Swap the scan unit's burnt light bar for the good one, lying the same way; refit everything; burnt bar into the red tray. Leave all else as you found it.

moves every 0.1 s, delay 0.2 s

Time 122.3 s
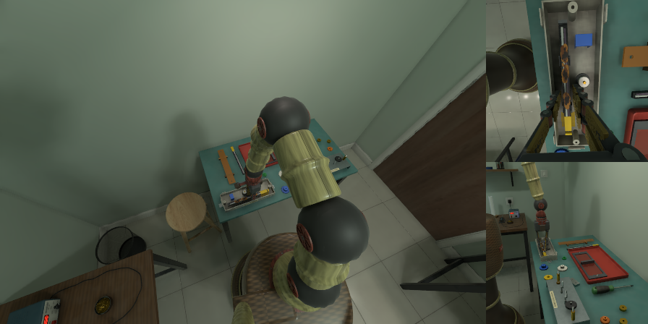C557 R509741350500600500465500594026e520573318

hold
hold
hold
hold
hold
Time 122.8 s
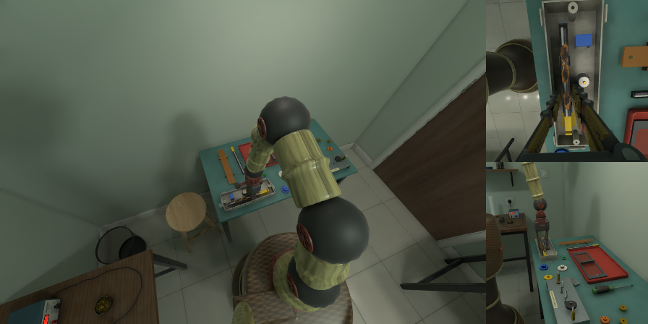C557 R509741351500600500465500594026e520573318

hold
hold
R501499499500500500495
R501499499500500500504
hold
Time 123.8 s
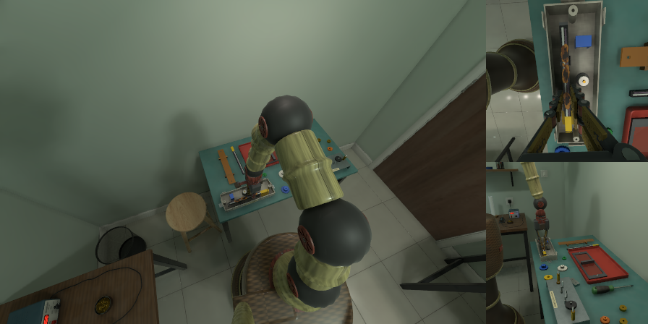C557 R510737350500600500465500594016e520572316

R518479553
R520496562
R521505565
R522505564
R523504562
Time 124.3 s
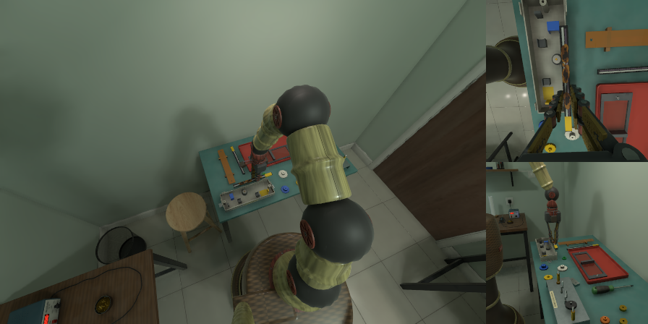C557 R517725373499600499465501594016e527566318

R523503562
R522504563
R522505564
R521505564
R521504563
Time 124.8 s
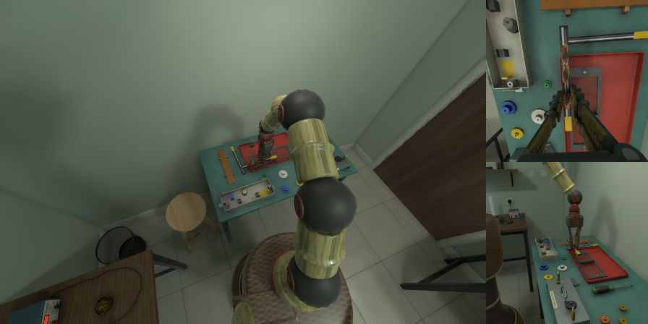C557 R528728406499600499465501594016e534580334

R521504563
R521504561
R518503553
R514502540
R507500522
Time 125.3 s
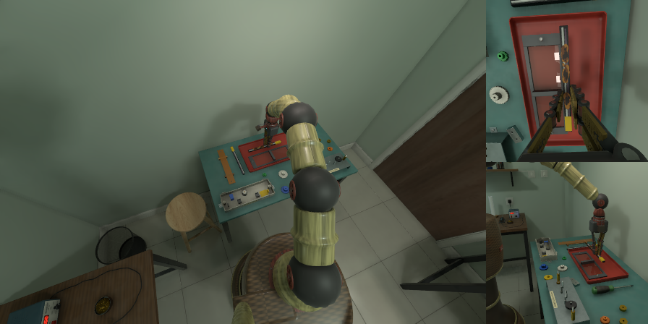C557 R539732437499600499465501594016e539601349

hold
hold
hold
hold
hold
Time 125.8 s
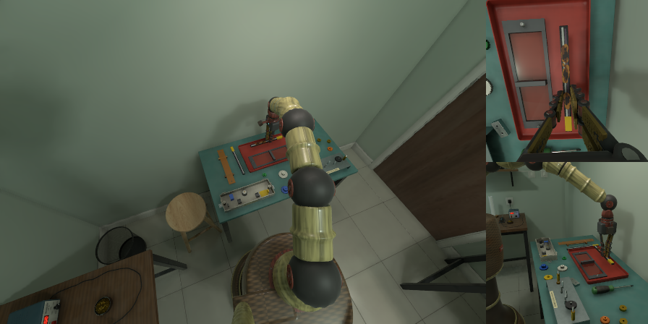C557 R541732446500600500465499594016e541611353

R500500499
R499499499
hold
hold
hold
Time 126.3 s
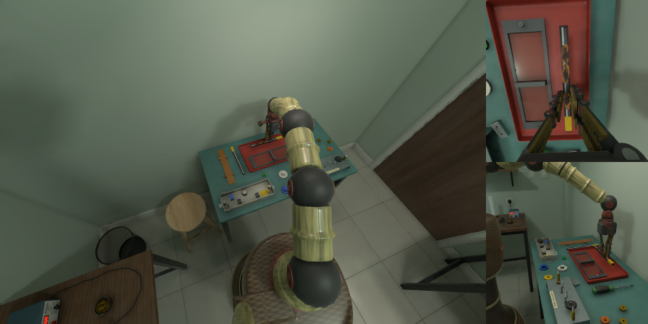C557 R541733445500600500465500594016e541611353

R499513499500499500500
R499527500
R499531499
R499520500
R500507499
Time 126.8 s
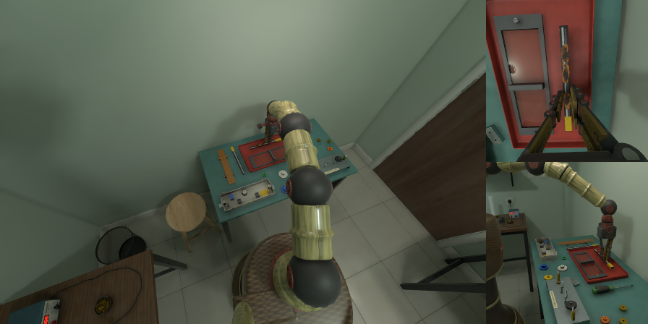C557 R541740446500600499464500593016e541616355

hold
hold
hold
R500502497500500499511
hold
hold
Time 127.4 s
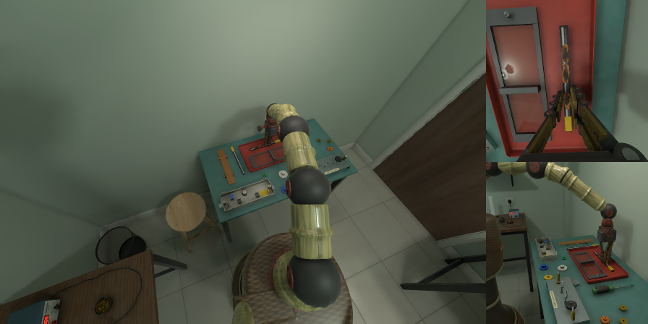C557 R540743447500600500464500593016e541620356

hold
hold
hold
hold
hold
